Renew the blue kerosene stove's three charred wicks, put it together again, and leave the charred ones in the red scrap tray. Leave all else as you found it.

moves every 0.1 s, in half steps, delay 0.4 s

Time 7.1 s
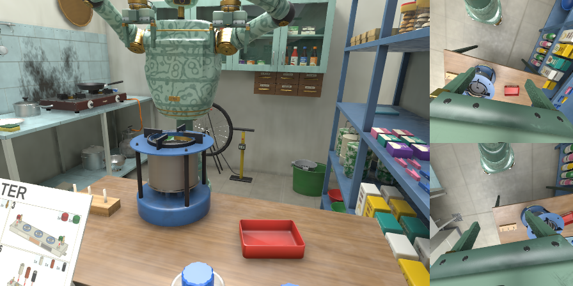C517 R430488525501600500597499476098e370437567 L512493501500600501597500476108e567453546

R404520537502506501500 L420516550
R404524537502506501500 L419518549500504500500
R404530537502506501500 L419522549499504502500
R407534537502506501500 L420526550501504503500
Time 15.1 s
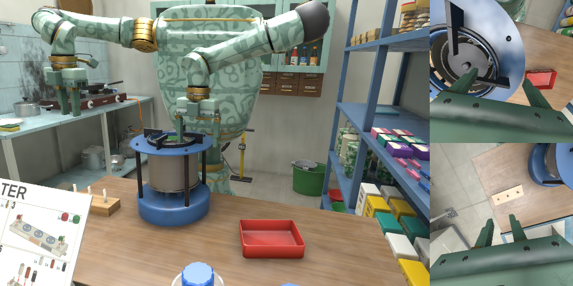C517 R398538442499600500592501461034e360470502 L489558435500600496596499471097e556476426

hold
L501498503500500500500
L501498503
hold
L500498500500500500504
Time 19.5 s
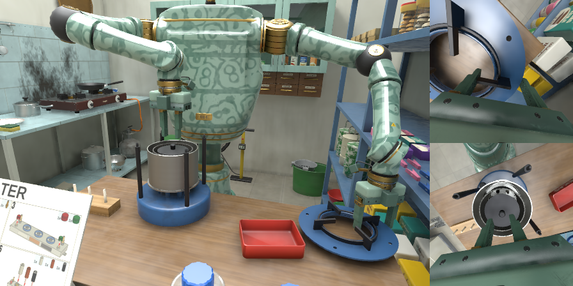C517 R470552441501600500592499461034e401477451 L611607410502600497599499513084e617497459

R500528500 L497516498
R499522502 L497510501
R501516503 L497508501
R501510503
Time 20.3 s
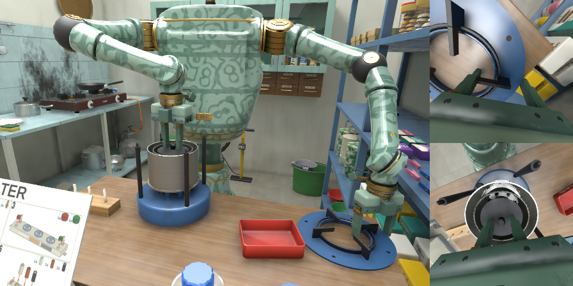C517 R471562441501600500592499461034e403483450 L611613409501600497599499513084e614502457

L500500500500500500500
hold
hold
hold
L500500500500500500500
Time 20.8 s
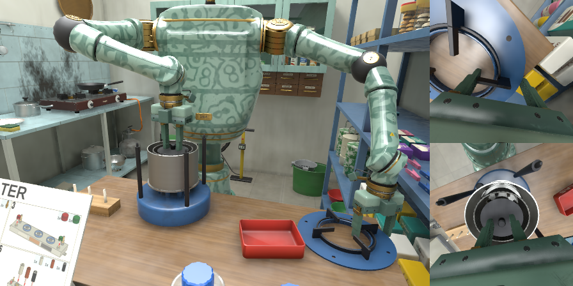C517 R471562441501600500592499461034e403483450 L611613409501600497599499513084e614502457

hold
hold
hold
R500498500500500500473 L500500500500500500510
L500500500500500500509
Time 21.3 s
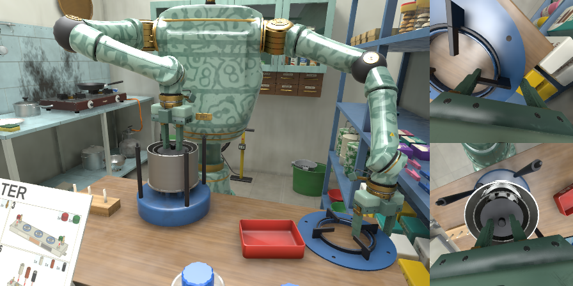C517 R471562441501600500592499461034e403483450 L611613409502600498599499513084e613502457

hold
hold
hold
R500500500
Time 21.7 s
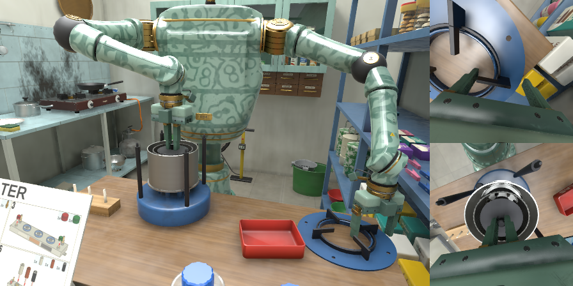C517 R471562441501600500592499461015e403483450 L611613409502600498599499513094e613502457

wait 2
R500484500 L499474502497500505500
R498464499 L496446502
R491444495 L491428506
R478434486 L480422509
R453442469 L453430516
R433458456 L427444523
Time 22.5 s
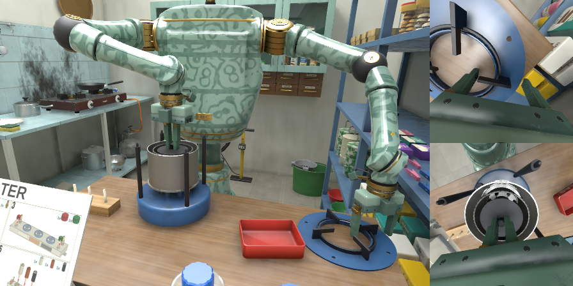C517 R471562441501600500592499461014e403482450 L611613409501600498599499513094e615500458

R419478445 L412452526
R412492441 L408454528e500480496
R409498437 L405456529
R411502438499500502500 L405458529
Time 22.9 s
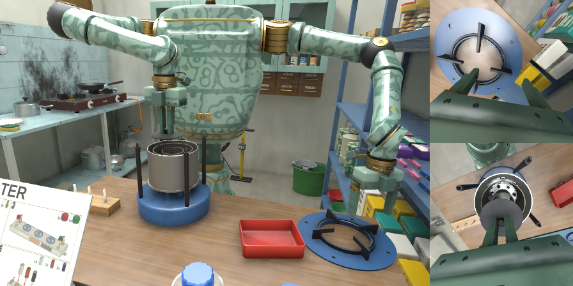C517 R466548437501600499592499461014e397474453 L605596411499600496599501513093e622491464

R419518445 L404460530502502501500
R431536453 L405458529
R448564463 L407458530
R458588472 L408458528502500501500
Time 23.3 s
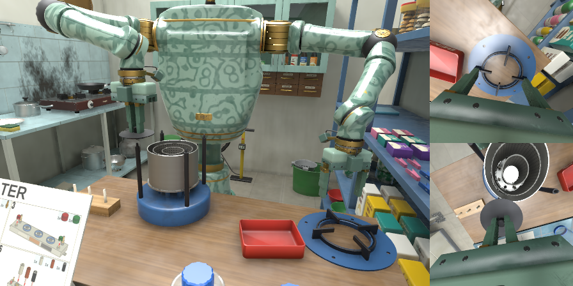C517 R447545424501600500592499461014e387471460 L586585416500600496599501513093e622486464

R465600476 L407458530e460486450
R467602477 L407460530e450484444
R470602479 L407460530e446484443
R474604482499498502500 L408458528502500501500e438482443
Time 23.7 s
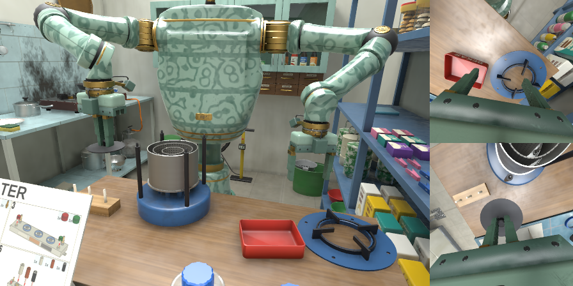C517 R433551414501600500592499461014e383475463 L567577422499600497599501513093e619485458

R479602485 L408458528
R484598488 L407458530
R487584490 L407458530502502501500
R491566492 L408460531
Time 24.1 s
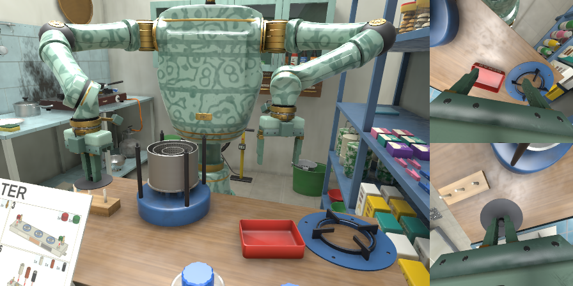C517 R424575408501600500592499461014e386488461 L544567429499600497599501513093e609482447

R497536498 L407462530502500501500
R502512501 L406464527
L408468528
L412474528
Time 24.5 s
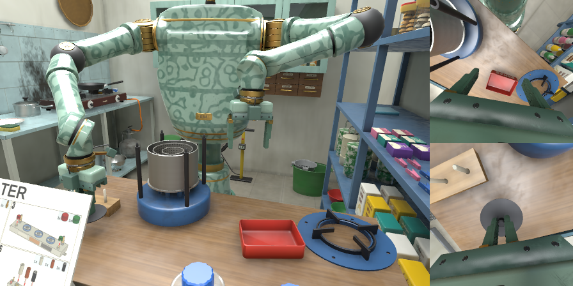C517 R419597405500600501592500461014e393501459 L523558435499600497599501512093e592477434

L427492523502502501500
L446508516
L471510508501500503500
hold
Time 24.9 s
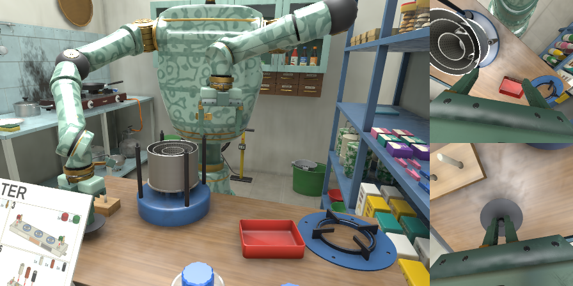C517 R418601404500600500592500461014e396505459 L505551440500600498599501513093e570470427

hold
hold
R499512502 L498512499501500498460
R499524502 L495526497502500497460
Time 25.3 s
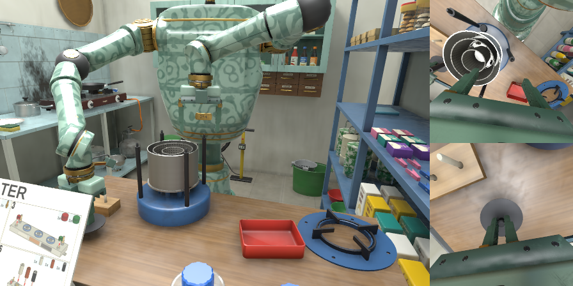C517 R418602404500600500592500461014e396505459 L490550445499600498599501512093e556470426

R501524503499500502500 L496532495502500497460
R501520503 L499532497501500498460
R501516503 L500530500500500500464
R500514500 L499524502
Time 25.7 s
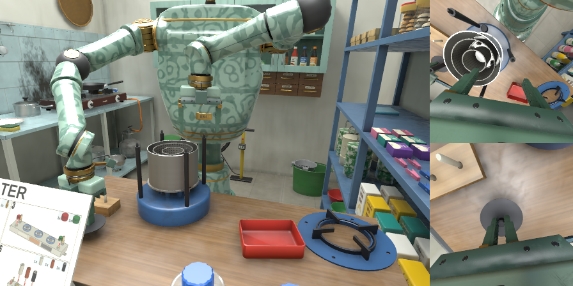C517 R419602404500600500592500461014e396506459 L490551444499600498599502512093e556471426

R500508500 L499512502
hold
L502500501
hold
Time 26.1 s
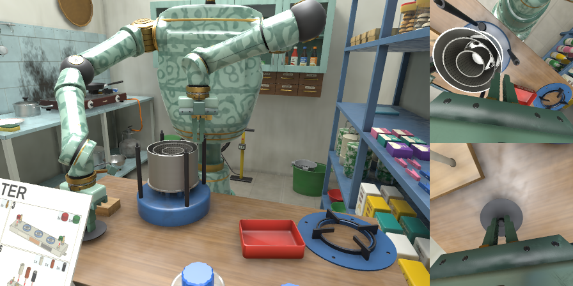C517 R418608405499600500592500461014e398509459 L489559444501600500599499512008e554476426

L502502501
L500510500
L500520500498502499500
L500526500
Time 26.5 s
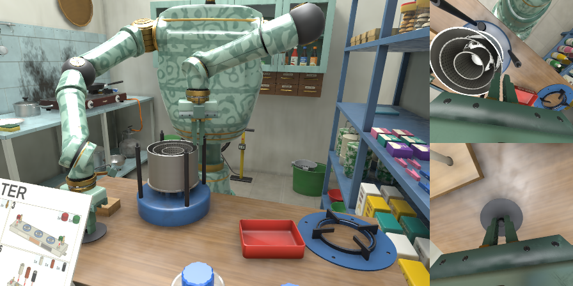C517 R418609405499600500592500461014e399510459 L489560444501600500599499512008e554477426

L500524500
L501518503
L501514503
L500508500
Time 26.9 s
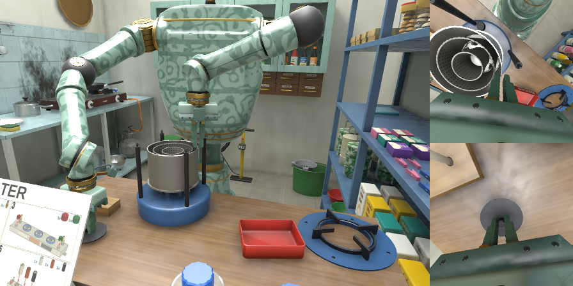C517 R418609405499600500592500461014e399510459 L489563444501600499599499512008e553479426

hold
hold
hold
hold
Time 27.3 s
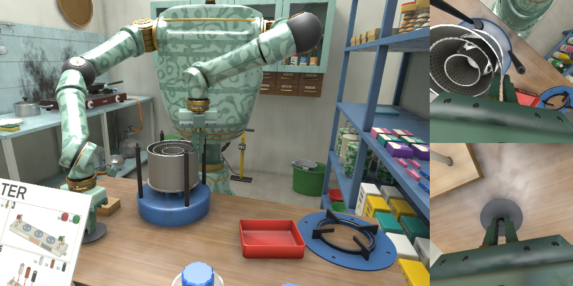C517 R418609405499600500592500461014e399510459 L489567444501600499599499511008e553482426

R502500501500500500514 L501500503500500500492
hold
hold
hold
L500500500
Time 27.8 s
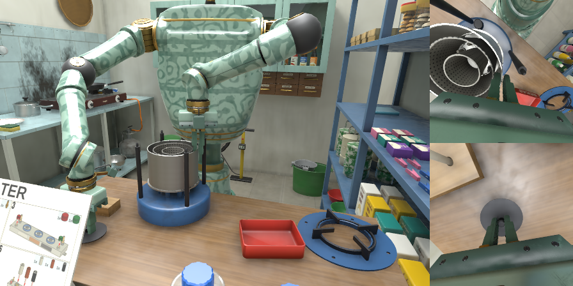C517 R418609405499600500592500461014e399510459 L489568443501600499599499511008e553483426

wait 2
L500484500
R499494502 L500466500e506480499
R499472502 L502444501e510466499
R502444501 L502426501
R504420505 L500408500
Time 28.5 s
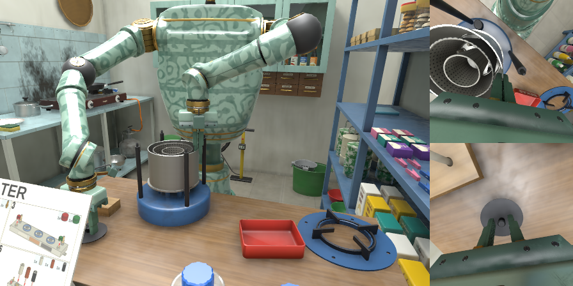C517 R419609405499600500592500461028e399510459 L489568444501600499599499511001e553483426

R507406511 L499398502
R513400517 L500394500
R521398523503502499500 L505400491
R531400530 L518426471
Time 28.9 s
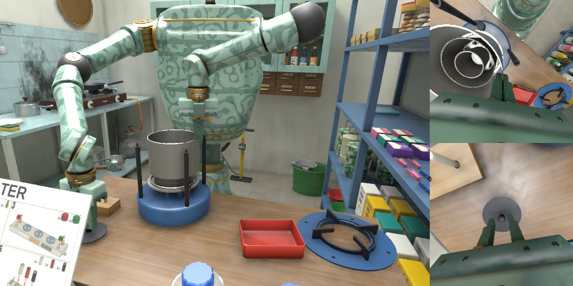C517 R419603405499600499592500461028e396505459 L489557444501600499599499511001e554475426

R539406540 L528456447e548490506
R543410545 L540480424
R544412546501500498500 L548494410499498502500
R547418550 L549498405
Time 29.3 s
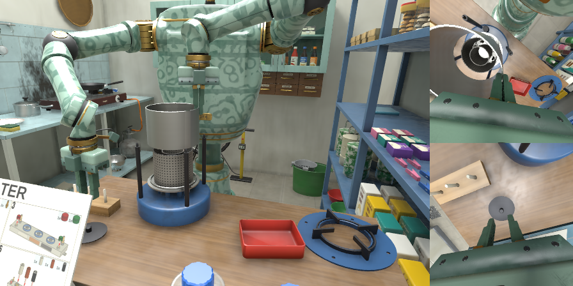C517 R422581408499600499592500461028e387491461 L489534443501600499599499512001e557458428

R553428556 L549500405
R562452566 L550500407
R572478574 L549502408499498502500
R573492576 L543512418
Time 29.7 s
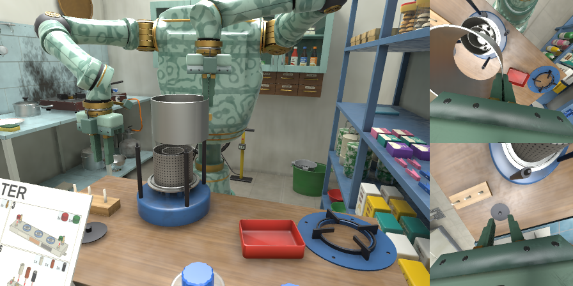C517 R430561417500600499592500461028e382479464 L498529427501600500599499512001e569459429

R572500574501500498500 L534528434
R561502565 L521558459
R546502552 L509586482
R526502530501500498500 L501602494
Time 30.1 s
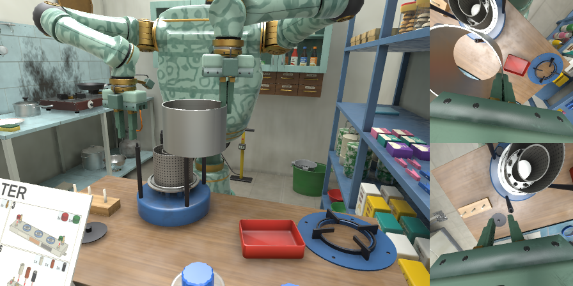C517 R444550432500600499592500461028e383473464 L509529407500600501599500513001e577463430

R510500511 L498606499
L497608501
L497606501498500503500
L497602501
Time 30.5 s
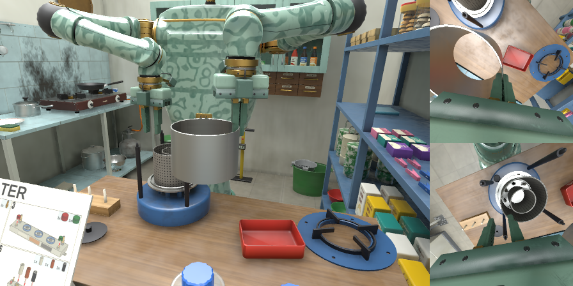C517 R457551445500600499592500461028e389474458 L514542396500600500599500513001e578473429

L498598503
L498584503
L496566502
L496536502
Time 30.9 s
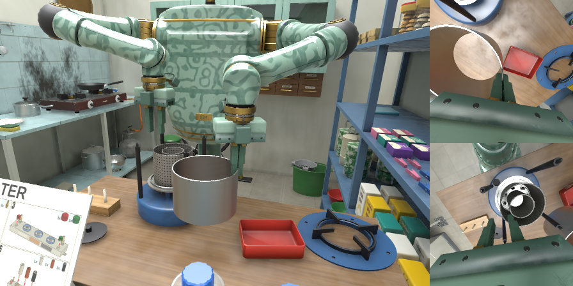C517 R458551447501600499592499461028e389475458 L514563396501600500599499513001e576487429

hold
hold
L499498502
R499502502500500500490 L499500502
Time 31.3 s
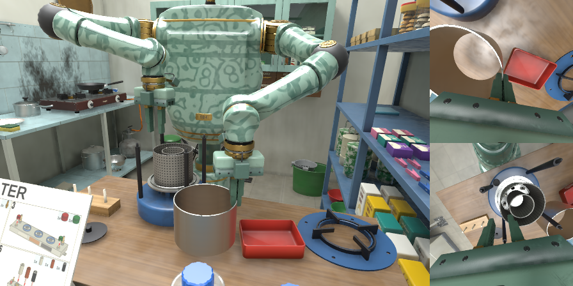C517 R458551447501600499592499461028e389475458 L515584396500600500599500513001e572499430

R499520502 L499508502502500501500
R499540502 L496518502
R499550502 L496520502501500503500
R499550502 L497516501
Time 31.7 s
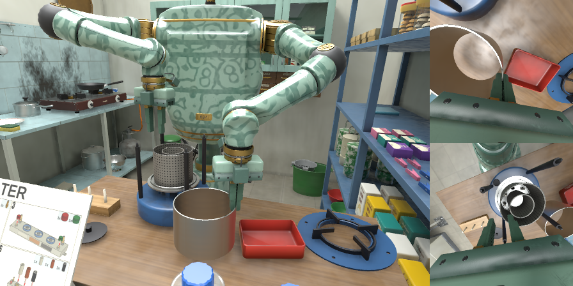C517 R458551447501600499592499461028e389475458 L514586396500600499599500513001e572499430

R501542503 L499514502
R501534503 L499514502
R502526501 L499510502
R501518503 L499508502
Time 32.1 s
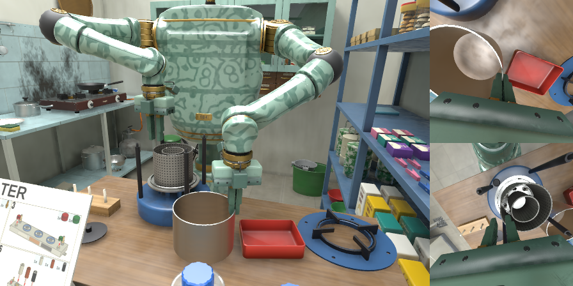C517 R458558447501600500592499461018e390479457 L514589396499600500599501513001e570502430

R499508502
R500504500
hold
hold
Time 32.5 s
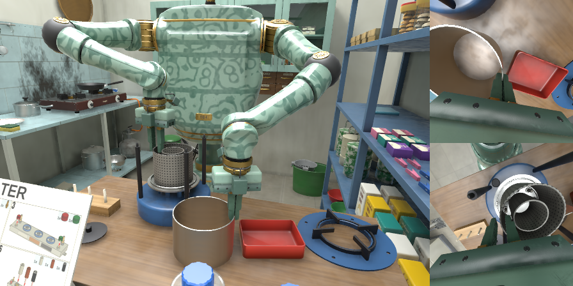C517 R458566447501600500592499461018e391484457 L514593396499600500599501513001e569504431

R500498500 L500498500
hold
hold
hold
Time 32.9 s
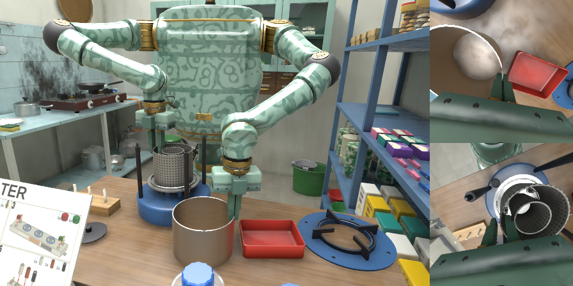C517 R458568447501600499592499461018e391485457 L514593396499600500599501513001e569504431

R499498502500500500482 L499500502500500500512
hold
R500500500
hold
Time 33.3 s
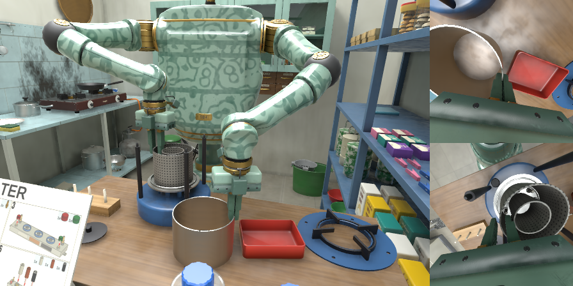C517 R458568447501600499592499461018e391485457 L514593396499600500599501513001e569504431

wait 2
R502484501 L502476501
R502464501 L502452501
R500442500 L500440500
R499424502 L499444502500502500500
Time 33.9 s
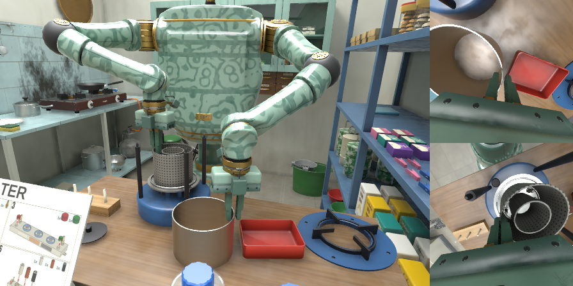C517 R458568447501600499592499461002e391485457 L513593396499600500599501513013e569504431

R501406498 L499464502
R500398496
R495396485
R489402468
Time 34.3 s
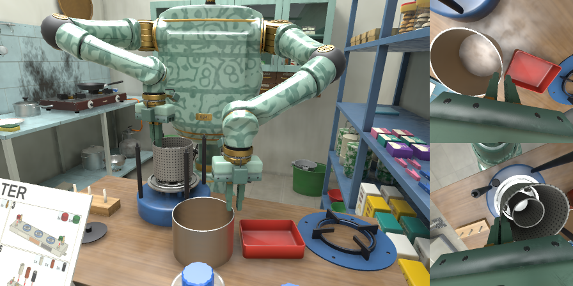C517 R458560447501600499592499461002e390481457 L514584396499600500599501513013e572499430

R481430444
R473460422
R467482405
R466498399
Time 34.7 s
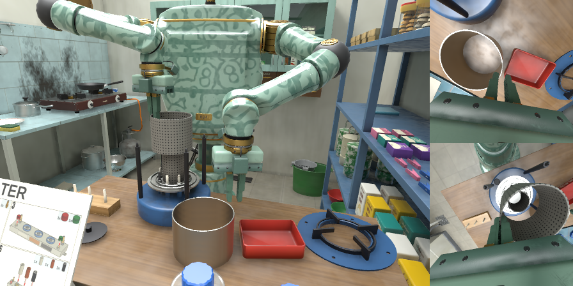C517 R457539445501600499592499461002e388467460 L514580396499600500599501512013e573497430

R468518407
R472538419
R478564437
R483588452
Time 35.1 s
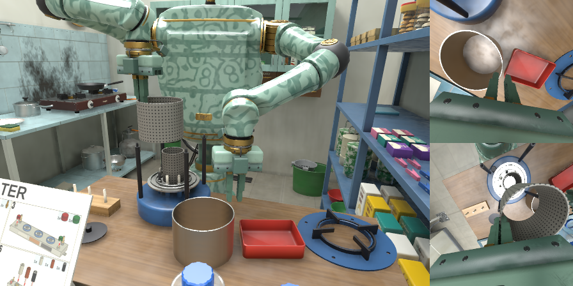C517 R452528429501600500592499461002e388461462 L514580396499600500599501512013e573497430

R485600460
R487604464
R487604464
R489604465
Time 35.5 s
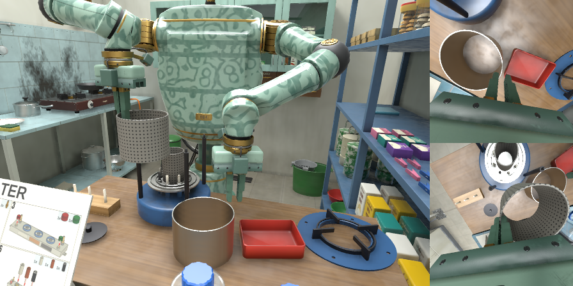C517 R446537411501600501592499461002e392466457 L514580396499600500599501512013e573497430

R491604473497498501500
R494600482
R497586489
R498568492
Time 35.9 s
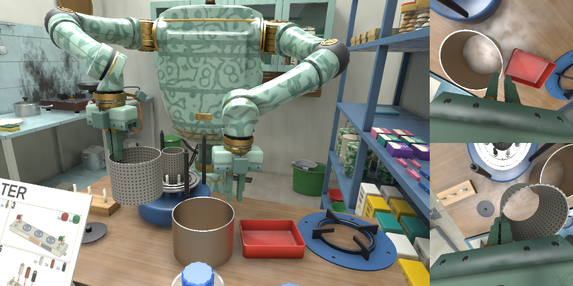C517 R443556403501600501592499461002e397480453 L513580396499600500599501512013e573497430

R499538497
hold
hold
hold
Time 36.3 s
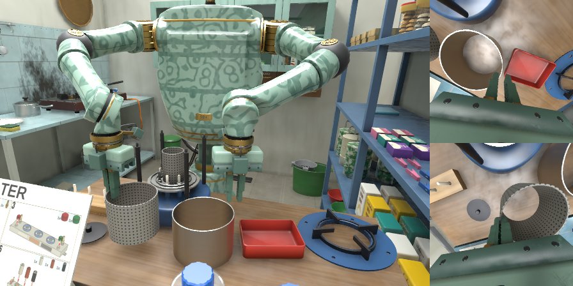C517 R441580397501600500592500461002e404494451 L514580396499600500599501512013e573497430

hold
hold
R502512501
R501524503
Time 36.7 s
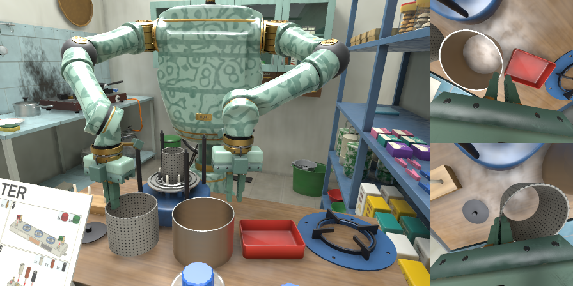C517 R440585397501600499592499461002e405497451 L514580396499600500599501512013e573497430

R501524503
R499520502
R502518501
R500514500
hold
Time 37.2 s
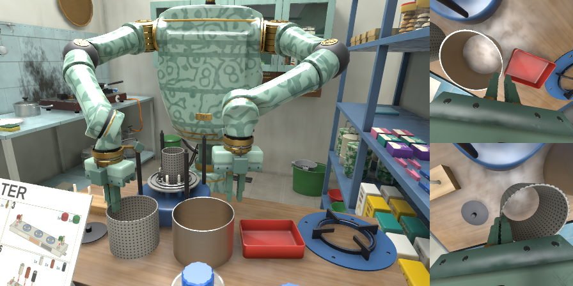C517 R441588397501600500592499461002e406499451 L514580396499600500599501512013e573497430

hold
hold
R500500500502500501519 L491476511500500500540
R500498500 L482450522500500500540
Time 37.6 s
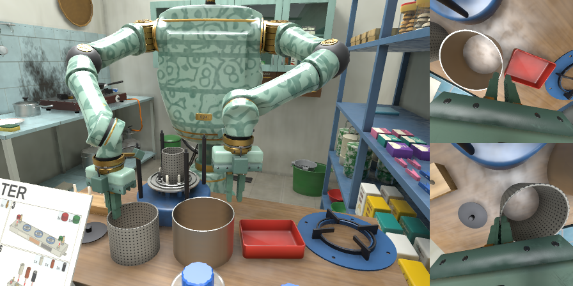C517 R441592397501600500592499461002e408502451 L513580396499600500599501512013e573497430

L473432528500500500540
R499492502 L467422534500500500526
R499472502 L465414537
R500452504 L463414541501500498500
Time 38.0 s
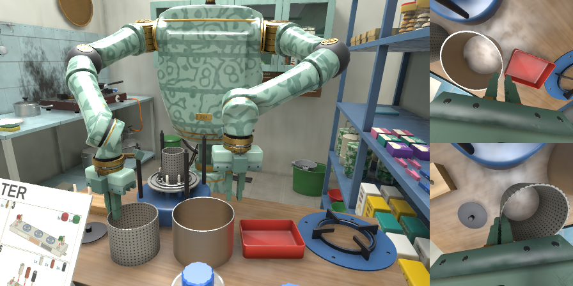C517 R441592397501600500592499461017e408502451 L513578397499600500599501512028e573495429

R493440515 L457422547
R482440529 L451436552
R468460556 L441462562501500498500
R454482579 L432484573
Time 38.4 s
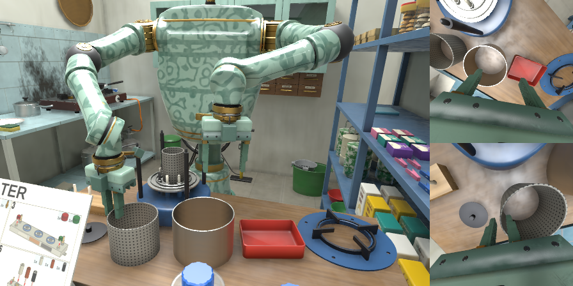C517 R441590397501600500592500461021e407500451 L506561404498600500599502512080e573485428

R445496593 L427498577
R447504594 L428504575498500499500
R449520591 L432512573
R454534582502500501500 L435518568
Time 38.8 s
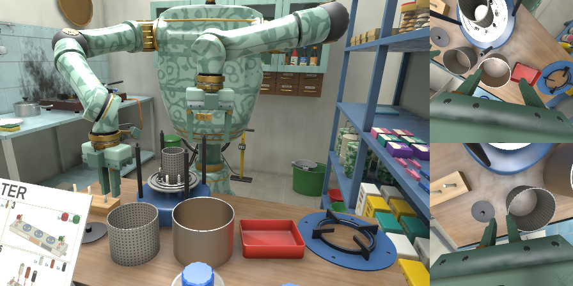C517 R437578403500600499592500461021e396491454 L495548415499600500599501512080e566475426

R463536569 L446518558
R470530552 L458514545
R484516530 L477508526
R495506511
